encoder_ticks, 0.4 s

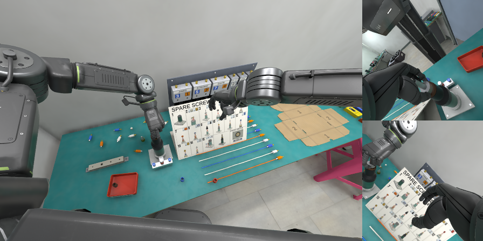R joints 114 49 -115 128 66 -52 59, 462 -100 331, 0 0 -100, 86 50 0, 40, tips 12 13 105, 20 66 105, 5 65 105, -8 34 56, -18 33 50. L joints 103 33 -128 92 140 -71 -116, 426 140 218, 0 0 -100, 88 48 0, 19, tips 12 -24 104, 21 -56 105, 4 -55 105, -8 -34 49, -18 -33 44. Torso joints 787. Base. Head 4 52. Camera 130 5 700, 61 5 -79, 8 -100 0
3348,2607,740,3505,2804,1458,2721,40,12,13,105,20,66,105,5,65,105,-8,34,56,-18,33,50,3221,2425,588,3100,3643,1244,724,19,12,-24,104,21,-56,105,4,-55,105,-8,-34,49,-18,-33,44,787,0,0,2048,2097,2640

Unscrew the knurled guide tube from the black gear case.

3349,2607,740,3506,2803,1457,2723,40,12,13,105,20,66,105,5,66,105,-8,34,55,-18,33,50,3205,2524,625,3169,3615,1367,934,4,17,-45,98,19,-45,102,4,-46,102,-9,-35,47,-18,-34,44,787,0,0,2048,2098,2640
